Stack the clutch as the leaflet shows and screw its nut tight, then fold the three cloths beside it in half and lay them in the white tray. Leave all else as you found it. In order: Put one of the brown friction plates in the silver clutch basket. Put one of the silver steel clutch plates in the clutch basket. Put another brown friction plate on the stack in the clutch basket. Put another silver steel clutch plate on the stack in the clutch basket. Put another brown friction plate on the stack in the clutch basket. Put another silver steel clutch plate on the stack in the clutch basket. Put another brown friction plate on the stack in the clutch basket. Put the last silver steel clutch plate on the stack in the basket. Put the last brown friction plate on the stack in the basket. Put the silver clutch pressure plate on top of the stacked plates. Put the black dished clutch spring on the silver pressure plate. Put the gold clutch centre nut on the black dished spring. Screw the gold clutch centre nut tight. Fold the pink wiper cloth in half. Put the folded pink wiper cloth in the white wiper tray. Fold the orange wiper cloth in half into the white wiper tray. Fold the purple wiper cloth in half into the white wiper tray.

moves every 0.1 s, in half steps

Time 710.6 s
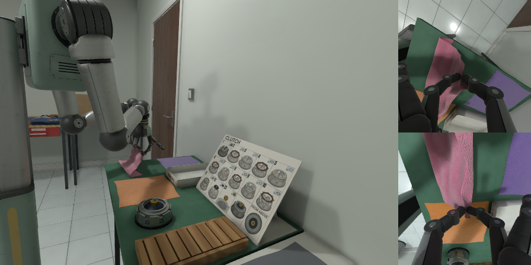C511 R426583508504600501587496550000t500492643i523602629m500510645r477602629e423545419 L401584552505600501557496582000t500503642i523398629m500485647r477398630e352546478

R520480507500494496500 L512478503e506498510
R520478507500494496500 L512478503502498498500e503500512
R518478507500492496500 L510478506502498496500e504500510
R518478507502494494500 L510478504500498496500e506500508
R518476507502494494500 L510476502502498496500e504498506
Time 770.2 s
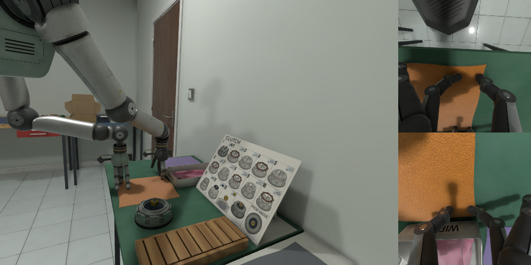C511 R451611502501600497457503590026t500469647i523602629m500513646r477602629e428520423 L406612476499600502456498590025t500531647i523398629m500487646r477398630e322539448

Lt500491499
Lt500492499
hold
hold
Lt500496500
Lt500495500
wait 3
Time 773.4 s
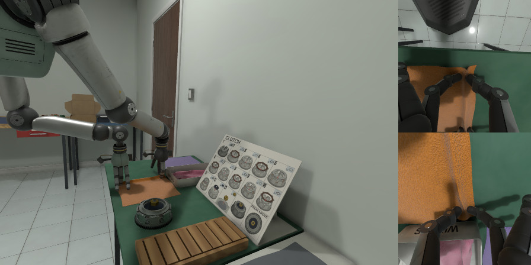C511 R451612502501600498457502590009t500485644i523602629m500512646r477602629e427520423 L406612475500600501456499590006t500511643i523398629m500488646r477398630e322539448

Rt500510496
Rt500510496
Rt500509497
Rt500508497
Rt500508497
R498502498t500508496
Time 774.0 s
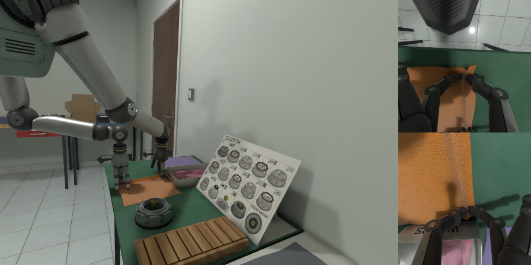C511 R451612502501600498457502590000t500496641i523602629m500513646r477602629e427520423 L406612475500600501456499590006t500511643i523398629m500488646r477398630e322539448

Rt500508496
Rt500508496
Rt500508496
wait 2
Lt500492497
hold
Lt500492497
Lt500492498
Lt500493498
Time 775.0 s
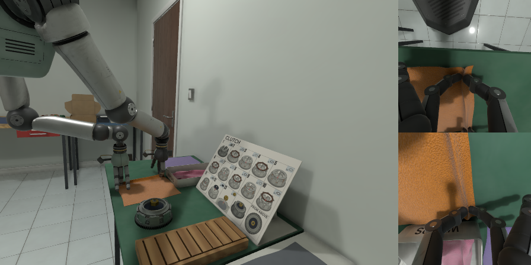C511 R451612502501600498457502590000t500497641i523602629m500514646r477602629e427520423 L406612475500600501456499590000t500505641i523398629m500487646r477398630e322539448

Lt500492497
Lt500492497
hold
hold
Lt500499500m500506498
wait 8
Rt500500501m500495499
hold
hold
Rm500495499
hold
hold
Rm500495499
hold
hold
R498500496 L498500498
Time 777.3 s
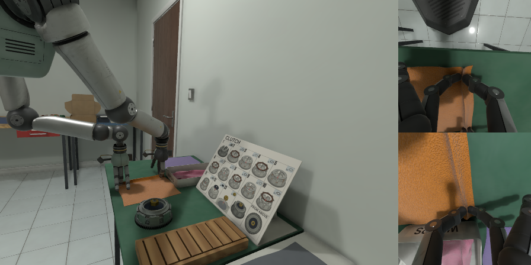C511 R451612502501600498457502590000t500495642i523602629m500512646r477602629e427520423 L406612476500600501456499590000t500504642i523398629m500487646r477398630e322539448

R498496496m500495498 L498498496
R498492496500498500500m500494498 L498494496
R498488494500498498500 L498488496500498498500
R498484494 L500484496
R498482492502500498500 L498482496498500498500
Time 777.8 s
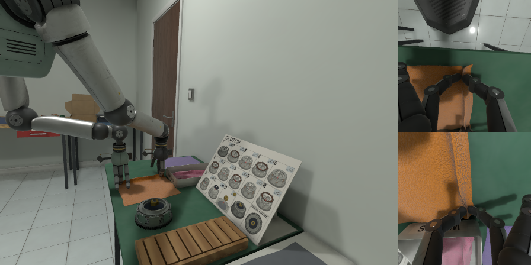C511 R451610501502600498456503590000t500495642i523602629m500512646r477602629e427522420 L406610475500600501455499589000t500504642i523398629m500487646r477398630e321539447

R500480494502498498500 L500482498500500498500
R502482492 L500484496500498498500
R502482494502500498500 L500482496500498498500
R500482492 L500482496500500496500
R500482490500498496500 L498484496
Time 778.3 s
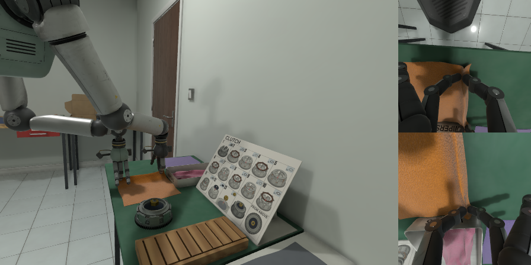C511 R451605499503600500455502589000t500495642i523602629m500512646r477602629e426525416 L407606474503600501455501589000t500504642i523398629m500487646r477398630e320539446

R502482490500498496500 L498484496502500498500
R502484490 L500482496502498498500
R502484490502500496500 L500482496500498496500
R502482490 L500484494
R502484490500500496500 L500484494502500498500
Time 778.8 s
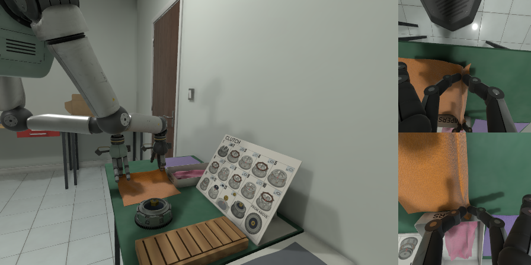C511 R452601497507600501454503589000t500495642i523602629m500512646r477602629e425528411 L407601474505600501454502589000t500504642i523398629m500487646r477398630e318539446

R502486492500498496500 L500486496502500498500
R502488494 L500488496
R500490494500500498500 L500492496500498498500
R500494494 L500494498
R500496496 L498496498500500498500
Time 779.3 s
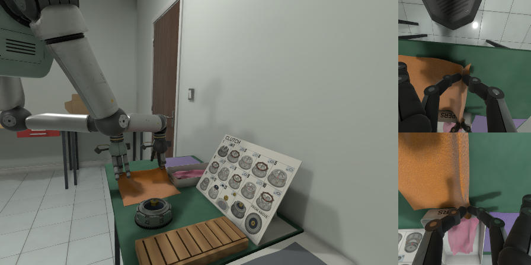C511 R453598495509600501454504589000t500495642i523602629m500512646r477602629e425529409 L407599473507600502453502589000t500504642i523398629m500487646r477398630e317539446

hold
hold
hold
R500494496502500498500 L500494498
R500488494 L502488496500500498500
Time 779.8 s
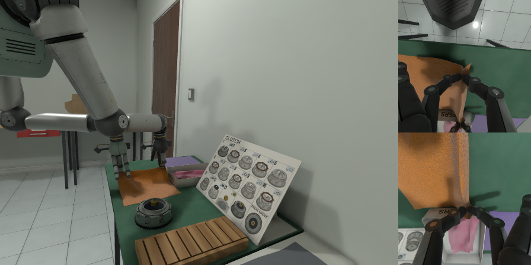C511 R453597495510599501454504589000t500495642i523602629m500512646r477602629e425529409 L407598473508600502454502589000t500504642i523398629m500487646r477398630e317539445

R502482490502498496500 L502482492
R504476490502498496500 L502478490502500496500
R503472488502498494500 L504472490502498496500
R503468488502498494500 L503470488502498496500
R505466486500500494500 L503466488502498494500
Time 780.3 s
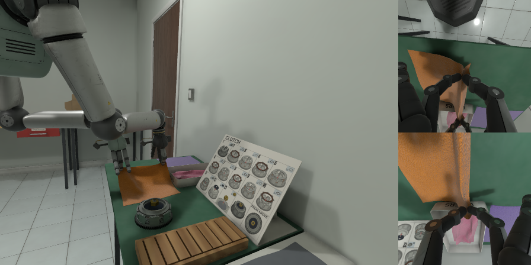C511 R454590492515599503453504588000t500495642i523602629m500512646r477602629e424531405 L409591470511599503453503588000t500504642i523398629m500487646r477398630e315539446

R505464488500500494500 L504466490500500494500
R505464488502498494500 L504466490500500496500
R505464488502500494500 L504464490502500496500
R504466490500500492500 L502464492502500494500
R502466492500500492500 L502464494502500494500
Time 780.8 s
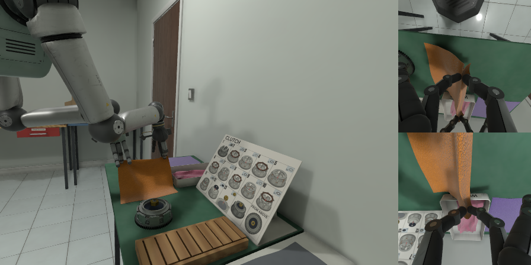C511 R456581489521598504453507588000t500495642i523602629m500512646r477602629e424533401 L410582468517599504453504588000t500504642i523398629m500487646r477398630e314540446

R502464492502500494500 L502466494502500494500
R502464494502502494500 L502464494
R502464494502502494500 L500464494500502496500
R502462494502500492500 L500464496502502494500
R502464494500500492500 L500464496502500494500
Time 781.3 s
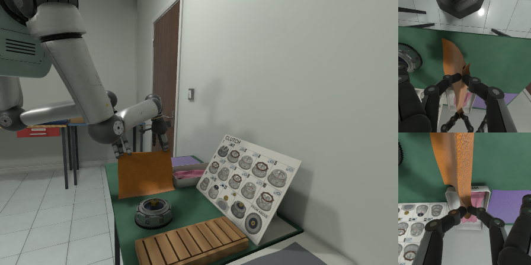C511 R457571488527596505454508588000t500495642i523602629m500512646r477602629e425533400 L411572467522597505454505589000t500504642i523398629m500487646r477398630e313540447

R502462496500502492500 L500462498502500494500
R502462496502502494500 L500464498502500494500e502500510
R500464496502500494500 L500464498502502494500e505500512
R500464498502500494500 L500464498502502496500e506498506
R500464500502500494500 L500464498500500496500e508498504
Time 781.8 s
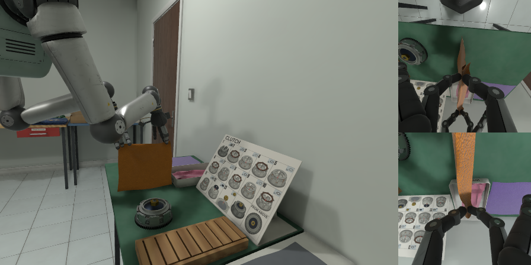C511 R458561487533594506455510589000t500495642i523602629m500512646r477602629e426533400 L411562467526596506455507589000t500504642i523398629m500487646r477398630e314539449

R500466502500500494500 L502466502500500496500e508498504
R500464506500500494500 L500466506502500496500e510500504
R500464510 L500466510502500496500
R499466512502500496500 L501466512502500496500
R501466516502502494500 L499466516
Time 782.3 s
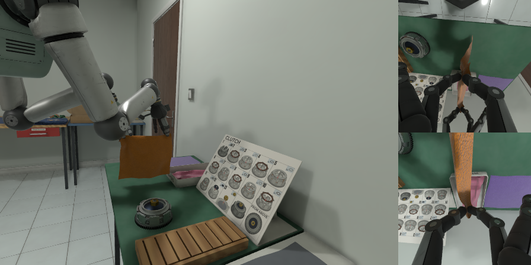C511 R458552490537592507456511589000t500495642i523602629m500512646r477602629e427531404 L412553469530595507455507589000t500504642i523398629m500487646r477398630e316539451

R501468518 L499468518500500496500
R499474516500500496500 L501472516
R499476514 L499478514502500498500
R499482512 L499484512
R498486508 L498488508
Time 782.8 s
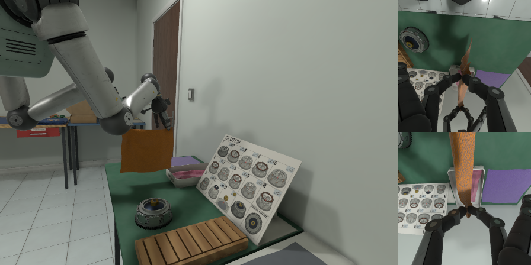C511 R459546495540592507456512589000t500495642i523602629m500512646r477602629e429528409 L412547474532594508456508589000t500504642i523398629m500487646r477398630e319539451

hold
hold
R500498498
hold
hold
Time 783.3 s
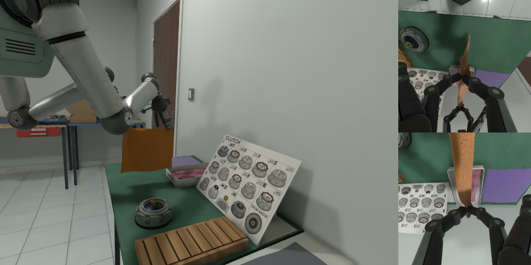C511 R459545495540592507456512589000t500495642i523602629m500512646r477602629e429528410 L412546474532594508455508589000t500504642i523398629m500487646r477398630e320539451

hold
hold
hold
hold
hold
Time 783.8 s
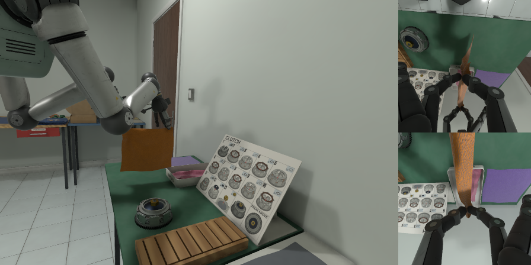C511 R459545495540592507456512589000t500495642i523602629m500512646r477602629e429528410 L412546474532594508455508589000t500504642i523398629m500487646r477398630e320539451

hold
hold
hold
hold
hold
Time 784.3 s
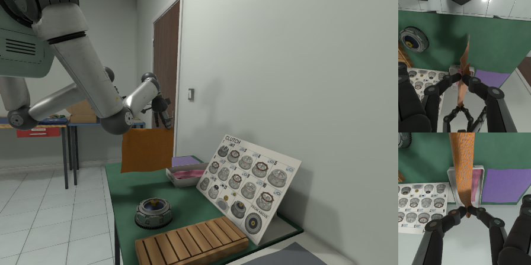C511 R459545495540592507456512589000t500495642i523602629m500512646r477602629e429528410 L412546474532594508455508589000t500504642i523398629m500487646r477398630e320539451

hold
hold
hold
hold
hold
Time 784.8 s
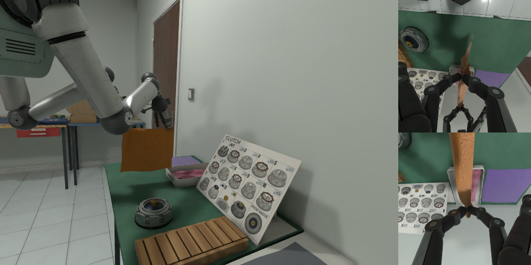C511 R459545495540592507456512589000t500495642i523602629m500512646r477602629e429528410 L412546474532594508455508589000t500504642i523398629m500487646r477398630e320539451

hold
hold
hold
hold
B501500500
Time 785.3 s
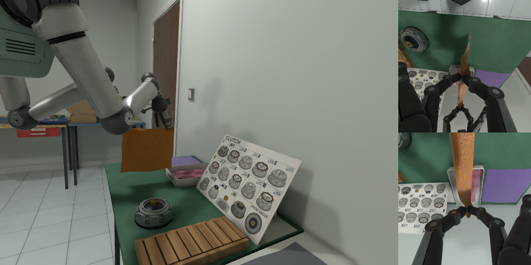C511 R459545495540592507456512589000t500495642i523602629m500512646r477602629e429528410 L412546474532594508455508589000t500504642i523398629m500487646r477398630e320539451

B506497500
B515492500
B525487500
R508504502500500500500 B534483500
B542479500
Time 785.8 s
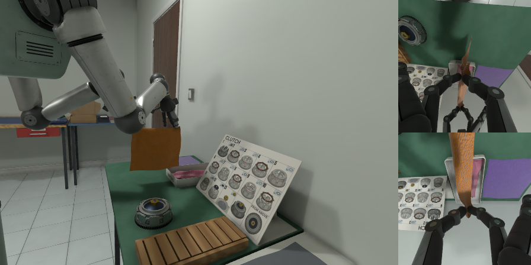C511 R471545501540591507456512589000t500495642i523602629m500512646r477602629e439527415 L424546480532594508455508589000t500504642i523398629m500487646r477398630e330539456

B548477500
B551475500
B553474500
B552474500
B550475500
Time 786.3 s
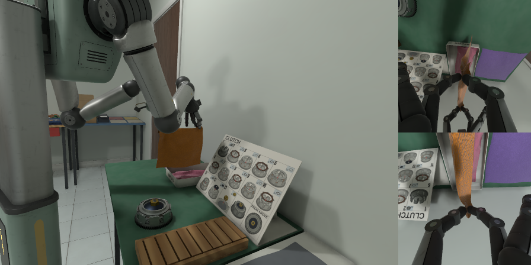C511 R500546516540591507456512589000t500495642i523602629m500512646r477602629e467528429 L453547495532594508456508589000t500504642i523398629m500487646r477398630e358539470

B545478500
B539481500
L494496498500500498500 B532484500
B522489500
L492496496 B513494500
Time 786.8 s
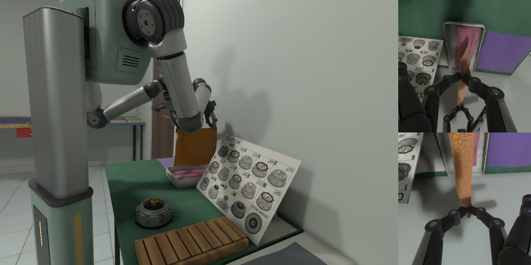C511 R518546525540592507456512589000t500495642i523602629m500512646r477602629e487528439 L472547504532594507456508589000t500504642i523398629m500487646r477398630e377539480

hold
hold
hold
hold
hold
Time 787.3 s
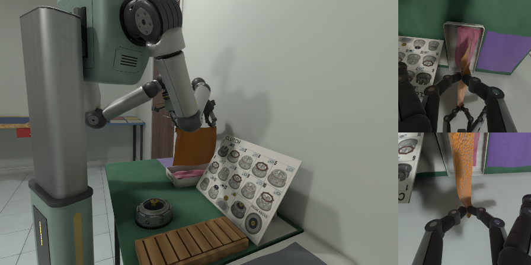C511 R517545525540591507456512589000t500495642i523602629m500512646r477602629e487528440 L470546504533594508456508589000t500504642i523398629m500487646r477398630e378539481

hold
hold
hold
hold
hold
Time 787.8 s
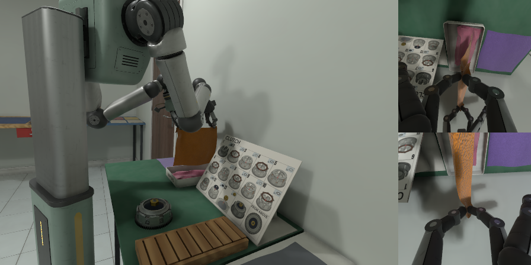C511 R517545525540591507456512589000t500495642i523602629m500512646r477602629e488528440 L471546504533594508456508589000t500504642i523398629m500487646r477398630e378539481

hold
hold
hold
R496500502 L496500502
R492500504 L492502504
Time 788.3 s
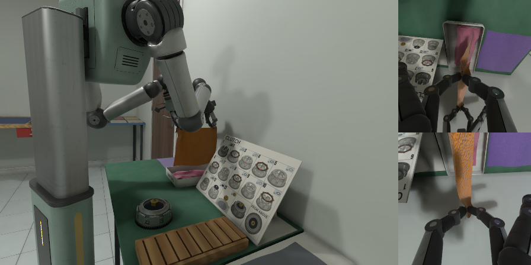C511 R517546525540591507456512589000t500495642i523602629m500512646r477602629e488528440 L471547505533594507456508589000t500504642i523398629m500487646r477398630e378539481

R488502509500500502500 L490504506
R489506511 L488506509498498502500
R487510515498498502500 L489510513
R487514515 L489514513500498502500
R487516513500500502500 L489516511500498502500
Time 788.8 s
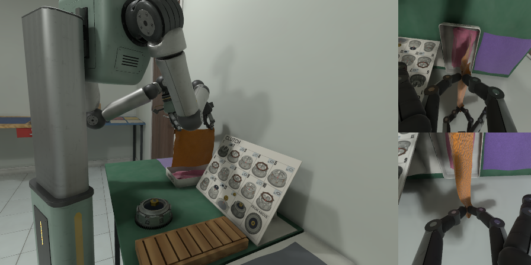C511 R514549529538592506455513589000t500495642i523602629m500512646r477602629e487526443 L468550508531595507454508588000t500504642i523398629m500487646r477398630e376539479

R489516511500500504500 L489516511
R490518508 L492518508500500502500
R494520508500498502500 L494520506
R496522506500498502500 L496520504500498502500
R496522504 L496522502
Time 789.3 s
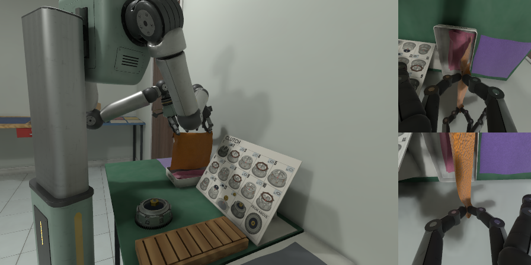C511 R512555532536593506454512588000t500495642i523602629m500512646r477602629e487526443 L466555510529595507453508588000t500504642i523398629m500487646r477398630e374539477

R498524500500500502500 L498522500498500502500
R500520494 L500520496
R503520488498500502500 L503516488
R507520484496500500500 L505516484500498502500
R507518482496500500500 L507516482
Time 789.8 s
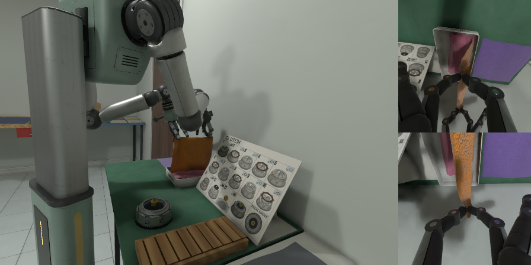C511 R513561530535594504454513588000t500495642i523602629m500512646r477602629e487527441 L467561508527596506452508588000t500504642i523398629m500487646r477398630e373540476

R507516482496500500500 L509516482
R509516482 L507518482
R507516482496502500500 L505516484500498500500
R507518482 L507514482498498502500
R507518482496500498500 L507514484
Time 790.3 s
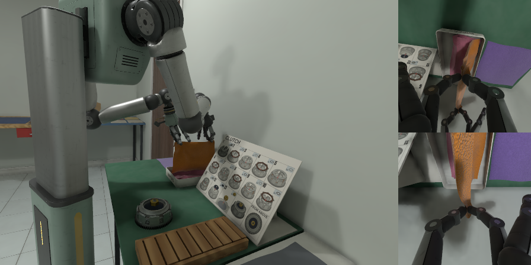C511 R516566525535594501455516588000t500495642i523602629m500512646r477602629e488528438 L470566504526596506451508587000t500504642i523398629m500487646r477398630e373540477

R507516482496500498500 L507516482
R507516482496500500500 L507516482500498500500
R507516482496500500500 L507516482500498502500
R507514484494500498500 L507514482
R507516482 L507514482498500500500
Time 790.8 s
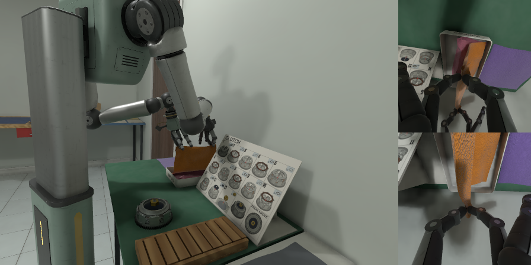C511 R518571521536593496455521587000t500495642i523602629m500512646r477602629e489529435 L472571499525597506451508587000t500504642i523398629m500487646r477398630e373539478

R507516482496502500500 L507516482498498500500
R507516482494502500500 L507516482
R507514484494500498500 L507516482500498502500
R505516484496498498500 L507516482
R505516484496500498500 L507516484500498500500
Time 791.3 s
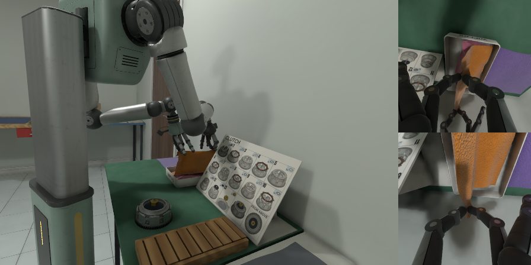C511 R521576516536593492455525586000t500495642i523602629m500512646r477602629e491530433 L475576495524597506449508586000t500504642i523398629m500487646r477398630e374539479

R507516482494500498500 L507516482498498500500
R507514484494500498500 L507516482498498500500
R505516484496498498500 L505516482
R505516484496498498500 L505516482500498500500
R505516484494500498500 L507516482500498500500
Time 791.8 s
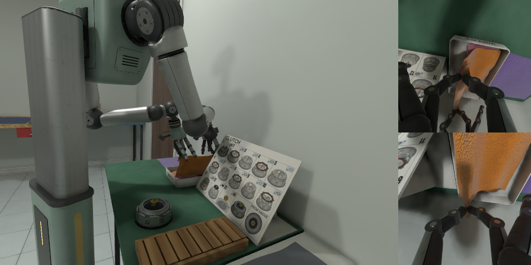C511 R523581511538592487455530584000t500495642i523602629m500512646r477602629e492530431 L477581490523597505447508584000t500504642i523398629m500487646r477398630e375539478

R505514486494500498500 L507516482500498500500
R505514486494498498500 L507516482498498500500
R505516486494498498500 L507516484498496500500
R505514486496500498500 L505514484
R504508490496500498500 L503510486
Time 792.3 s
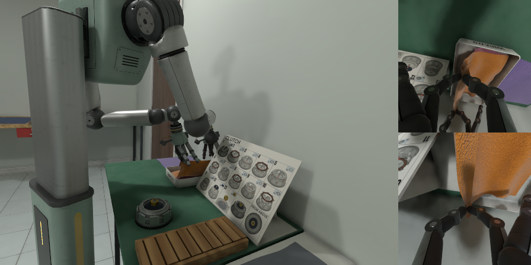C511 R525585508539590483455535582000t500495642i523602629m500512646r477602629e494529430 L479585485523597505445509583000t500504642i523398629m500487646r477398630e377539478

R502506492 L504506490
R500504494 L502504494500498500500
L500502496
L498500498
hold
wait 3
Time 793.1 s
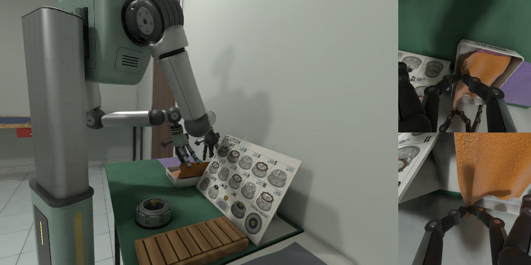C511 R525586507540590482455536582000t500495642i523602629m500512646r477602629e494529429 L480586484523597505444509583000t500504642i523398629m500487646r477398630e378539478

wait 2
R498504498 L496502500
R498508498502500500500 L496508502
R498512498504502502500 L496512502
R496516498506502504500 L494514504
R496516500508502504500 L494516506
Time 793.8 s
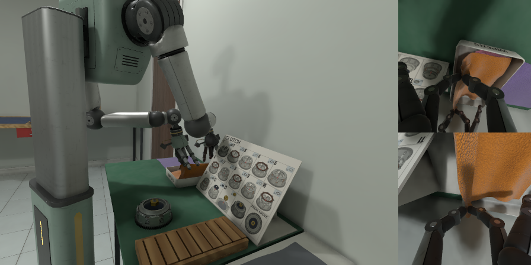C511 R525589507538591484455533583000t500495642i523602629m500512646r477602629e494530428 L479589485523597505444509583000t500504642i523398629m500487646r477398630e377539477

R496514502510502506500 L494516506500502502500
R496512504510502506500 L492516508
R494512506510502506500 L492514510
R492510508512502505500 L491512512
R491510510512502507500 L491512512
